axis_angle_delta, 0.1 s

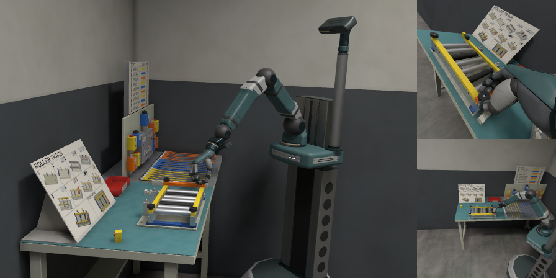R 686 117 94, 6 27 -96, 98 -22 0, 21, tips 11 27 124, 25 60 125, 6 65 124. Base. Camera 1641 1640 628, -53 -83 -19, -84 53 4

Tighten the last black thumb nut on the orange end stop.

position: -0.1 -0.2 -0.1; rotation: -0.01 0.72 -0.70 0.4; gripper: 3.4; thumb: 0.1 -0.8 0.0; index: 0.0 1.0 0.0; middle: -0.1 0.9 0.0
base: 0.0 0.0 0.0
